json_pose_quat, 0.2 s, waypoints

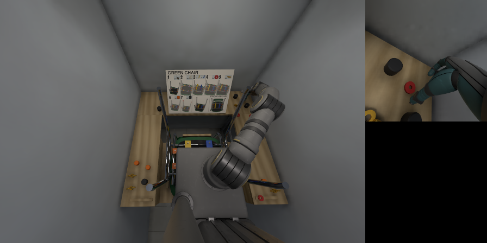R 606 -320 189, -2 0 -100, 93 -38 -2, 31, tips 13 9 107, 13 68 92, 5 37 63. Base. Head 0 62. Camera 10 158 913, 47 0 -88, 0 -100 0
{"arm": {"position": [0.606, -0.320, 0.189], "rotation": [0.007, -0.830, -0.558, 0.009], "gripper": 0.031, "thumb": [0.013, 0.009, 0.107], "index": [0.013, 0.068, 0.092], "middle": [0.005, 0.037, 0.063]}, "base": [0.000, 0.000, 0.000], "head": [-0.002, 1.082]}

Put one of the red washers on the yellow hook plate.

{"arm": {"position": [0.607, -0.319, 0.176], "gripper": 0.033, "thumb": [0.013, 0.006, 0.094], "index": [0.013, 0.065, 0.091], "middle": [0.005, 0.037, 0.062]}}
